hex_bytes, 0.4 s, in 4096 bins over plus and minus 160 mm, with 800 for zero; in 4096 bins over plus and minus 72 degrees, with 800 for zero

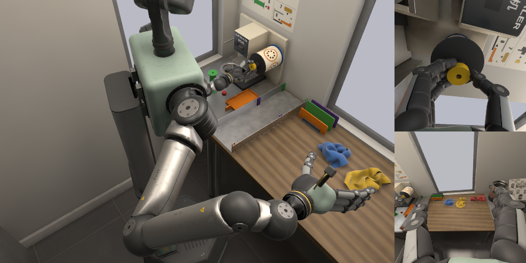R 304 644 414, 75 29 60, 62 3 -79, 126, tips 0 -75 145, 23 74 147, 0 74 147, -23 74 147. L 261 1100 1451, 82 -5 57, -11 -99 8, 36, tips 0 24 144, 23 -15 143, 0 -30 147, -23 -19 145. Base. Camera 1317, -3 75 66, 100 4 0

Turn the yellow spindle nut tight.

8008008008008008000008008008008008008008008008008008008007ED7FF7FC8047FFAC6D53800800800800800800800800800800800800800800800
